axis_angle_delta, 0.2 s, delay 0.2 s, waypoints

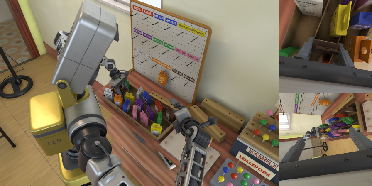R 405 -126 355, 23 85 -47, 26 -52 -81, 110. L 323 358 64, 24 -35 -91, -83 -56 0, 55. Base. Camera 62 -569 1002, 26 66 -70, 92 -38 -1

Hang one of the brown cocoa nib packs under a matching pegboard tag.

right rotation: -0.92 0.33 0.21 0.8
left position: 0.0 0.0 1.2; gripper: 5.1
base: 0.0 0.0 0.0
